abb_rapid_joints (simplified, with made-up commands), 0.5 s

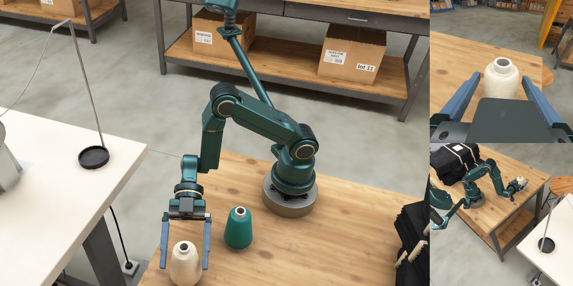R joints 18 49 127 -84 -70 5, 344 111 71, 40 85 -34, 90 -43 -1, 78. Camera 446 484 750, -31 -68 -66, -91 41 1
MoveAbsJ [18.2,48.8,126.7,-84.4,-69.6,5.2], v10, fine, tool0;
g_MoveTo 77.7;

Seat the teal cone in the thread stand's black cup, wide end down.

MoveAbsJ [26.9,46.5,127.8,-93.7,-70.5,6.5], v80, fine, tool0;
